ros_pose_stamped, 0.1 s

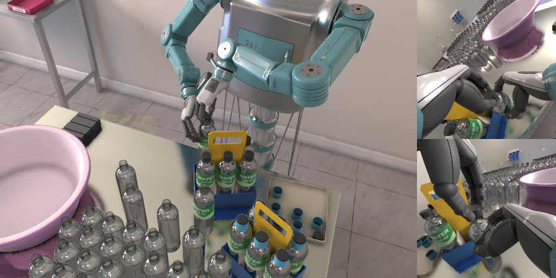R 364 -67 151, 11 81 -57, 99 -14 -1, 51, tips 15 14 124, 21 80 125, 4 80 126. L 363 -67 224, 0 0 -100, -100 9 0, 20, tips 15 -29 124, 21 -64 125, 3 -64 125. Base. Camera 1123 385 1003, -61 -36 -71, -52 85 2
right_pose: {position: {x: 0.3641, y: -0.0666, z: 0.1512}, orientation: {x: -0.671, y: -0.580, z: -0.345, w: 0.306}}
right_gripper: {position: 0.0515}
right_thumb: {thumb_x: 0.0148, thumb_y: 0.0136, thumb_z: 0.1242}
right_index: {index_x: 0.0213, index_y: 0.0798, index_z: 0.1253}
right_middle: {middle_x: 0.0037, middle_y: 0.0804, middle_z: 0.1256}
left_pose: {position: {x: 0.3632, y: -0.0672, z: 0.2243}, orientation: {x: 0.674, y: -0.739, z: 0.001, w: 0.001}}
left_gripper: {position: 0.0202}
left_thumb: {thumb_x: 0.0149, thumb_y: -0.0288, thumb_z: 0.1238}
left_index: {index_x: 0.0206, index_y: -0.0642, index_z: 0.1250}
left_middle: {middle_x: 0.0034, middle_y: -0.0639, middle_z: 0.1249}
base: {forward: 0.0000, left: 0.0000, turn_left: 0.000}

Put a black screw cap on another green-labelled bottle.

right_pose: {position: {x: 0.3641, y: -0.0668, z: 0.1516}, orientation: {x: -0.671, y: -0.580, z: -0.345, w: 0.306}}
right_gripper: {position: 0.0365}
right_thumb: {thumb_x: 0.0171, thumb_y: 0.0367, thumb_z: 0.1202}
right_index: {index_x: 0.0210, index_y: 0.0650, index_z: 0.1232}
right_middle: {middle_x: 0.0040, middle_y: 0.0716, middle_z: 0.1232}
left_pose: {position: {x: 0.3634, y: -0.0667, z: 0.2209}, orientation: {x: 0.674, y: -0.739, z: 0.001, w: 0.002}}
left_gripper: {position: 0.0054}
left_thumb: {thumb_x: 0.0161, thumb_y: -0.0490, thumb_z: 0.1177}
left_index: {index_x: 0.0204, index_y: -0.0510, index_z: 0.1207}
left_middle: {middle_x: 0.0039, middle_y: -0.0564, middle_z: 0.1222}
base: {forward: 0.0000, left: 0.0001, turn_left: 0.000}
